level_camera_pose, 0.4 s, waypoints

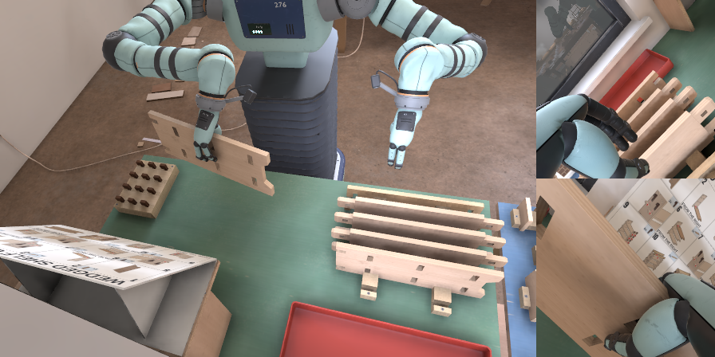R -225 624 528, -4 100 -1, -50 -3 -86, 6, tips 12 27 104, 19 46 105, 3 46 105. L 182 646 491, 0 100 1, 28 -1 96, 20, tips 13 -23 105, 18 -55 105, 4 -55 105. Base. Camera 1692, -12 81 58, 99 15 0
R444656382496600499450497414006t500500500i500500500m500500500 L546662373500600501528499596020t500500500i500500500m500500500 B500500500

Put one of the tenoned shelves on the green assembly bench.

R431660380463591480484472405000t502525489i497486493m500493496 L543672365500600500527500596019
